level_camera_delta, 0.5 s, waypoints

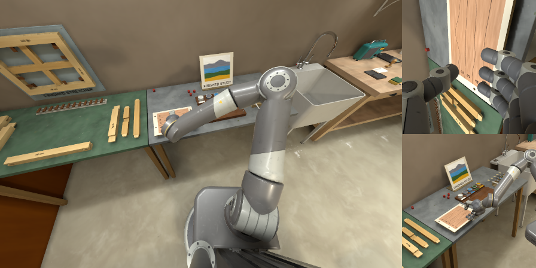R -163 631 540, -18 67 72, 17 74 -65, 31, tips 0 -28 175, 30 26 178, 0 26 178, -30 26 178. Base. Camera 778, 0 81 58, 100 0 0

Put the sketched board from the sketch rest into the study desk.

R501589498500500500499t500500500i500500500m500499501r500500500 B500500500
